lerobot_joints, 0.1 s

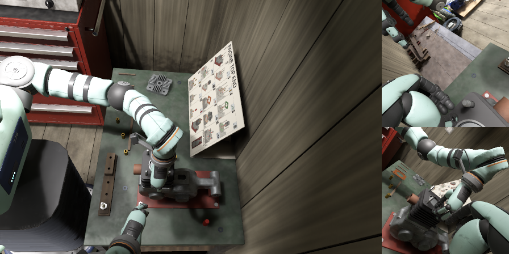R joints 59 43 6 112 136 -130 37, 475 -186 1080, 8 20 -98, 37 91 21, 49, tips 12 -3 105, 13 82 105, 6 37 62. L joints 93 17 -37 71 125 -133 27, 516 -43 1023, -2 35 -94, 0 94 35, 7, tips 13 -31 102, 18 -49 104, 3 -52 104. Torso joints 188. Base. Camera 512 -331 1797, 12 51 -85, 99 -2 13
{"right_j1.pos": 59.5, "right_j2.pos": 43.0, "right_j3.pos": 6.3, "right_j4.pos": 111.6, "right_j5.pos": 135.5, "right_j6.pos": -130.1, "right_j7.pos": 37.2, "right_grip.pos": 61, "right_thumb_x.pos": 12.4, "right_thumb_y.pos": -2.9, "right_thumb_z.pos": 104.7, "right_index_x.pos": 12.7, "right_index_y.pos": 81.5, "right_index_z.pos": 105.3, "right_middle_x.pos": 5.5, "right_middle_y.pos": 36.6, "right_middle_z.pos": 62.2, "left_j1.pos": 93.4, "left_j2.pos": 16.8, "left_j3.pos": -36.8, "left_j4.pos": 71.0, "left_j5.pos": 125.4, "left_j6.pos": -133.5, "left_j7.pos": 26.8, "left_grip.pos": 9, "left_thumb_x.pos": 13.4, "left_thumb_y.pos": -31.1, "left_thumb_z.pos": 102.4, "left_index_x.pos": 17.6, "left_index_y.pos": -49.3, "left_index_z.pos": 103.9, "left_middle_x.pos": 3.5, "left_middle_y.pos": -52.4, "left_middle_z.pos": 104.2, "t1.pos": 187.9, "forward.pos": 0.0, "left.pos": 0.0, "turn_left.pos": 0.0}

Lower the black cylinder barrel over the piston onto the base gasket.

{"right_j1.pos": 59.7, "right_j2.pos": 43.0, "right_j3.pos": 6.2, "right_j4.pos": 111.4, "right_j5.pos": 135.5, "right_j6.pos": -130.1, "right_j7.pos": 37.2, "right_grip.pos": 61, "right_thumb_x.pos": 12.6, "right_thumb_y.pos": -2.7, "right_thumb_z.pos": 104.8, "right_index_x.pos": 12.7, "right_index_y.pos": 81.7, "right_index_z.pos": 105.3, "right_middle_x.pos": 5.5, "right_middle_y.pos": 36.4, "right_middle_z.pos": 62.7, "left_j1.pos": 92.8, "left_j2.pos": 17.0, "left_j3.pos": -37.0, "left_j4.pos": 71.2, "left_j5.pos": 125.2, "left_j6.pos": -133.6, "left_j7.pos": 26.6, "left_grip.pos": 37, "left_thumb_x.pos": 12.4, "left_thumb_y.pos": -15.1, "left_thumb_z.pos": 104.4, "left_index_x.pos": 17.6, "left_index_y.pos": -63.3, "left_index_z.pos": 104.9, "left_middle_x.pos": 3.5, "left_middle_y.pos": -63.4, "left_middle_z.pos": 105.2, "t1.pos": 187.5, "forward.pos": -0.1, "left.pos": 0.1, "turn_left.pos": 0.0}
